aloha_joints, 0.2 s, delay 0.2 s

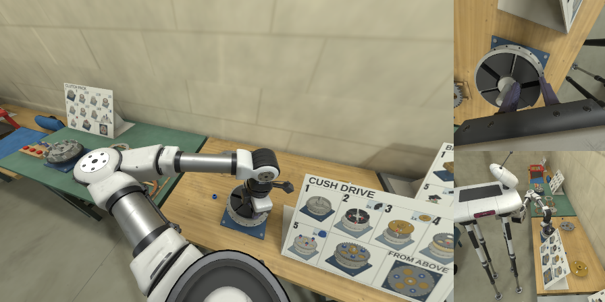R joints -56 97 83 146 80 88 -13, 500 -85 969, 0 0 -100, -98 -22 0, 40. Torso joints 669. Base. Camera 253 1 1466, 73 1 -68, 1 -100 0
[-0.974, 1.690, 1.446, 2.552, 1.402, 1.540, -0.230, 0.37, 0.669, 0.000, 0.000, 0.000]

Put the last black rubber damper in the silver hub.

[-0.972, 1.686, 1.458, 2.553, 1.414, 1.535, -0.231, 0.50, 0.669, 0.000, 0.000, 0.000]
